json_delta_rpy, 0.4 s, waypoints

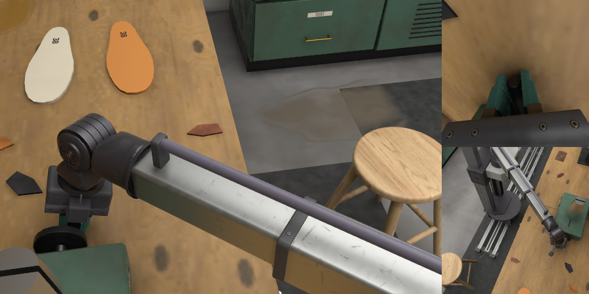R 702 -513 902, 30 0 -95, -95 1 -30, 19. Camera 552 46 1621, -12 -68 -72, -99 17 0

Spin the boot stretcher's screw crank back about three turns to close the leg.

{"arm": {"position": {"x": -16.7, "y": 0.2, "z": 9.0}, "rotation": {"roll": -0.2, "pitch": -7.3, "yaw": 0.0}, "grip": 0.19}}
